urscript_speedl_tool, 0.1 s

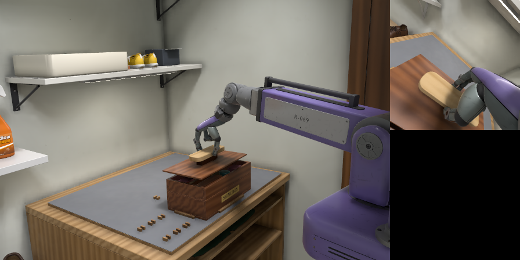R 29 348 1202, 0 100 0, -82 0 58, 44, tips 15 16 122, 24 76 123, 6 76 123, -9 27 78, -16 29 61. Base. Camera 535, -1 22 98, 100 3 0

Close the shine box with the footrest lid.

speedl(in_tool([-0.002, 0.005, 0.003, 0.00, 0.00, 0.00]), a=5)
rq_move(174)
set_thumb([0.000, 0.000, 0.000])
set_index([0.000, 0.000, 0.000])
set_middle([0.000, 0.000, 0.000])
set_ring([0.000, 0.000, 0.000])
set_little([0.000, 0.000, 0.000])
set_base([-0.024, -0.010, 0.00])
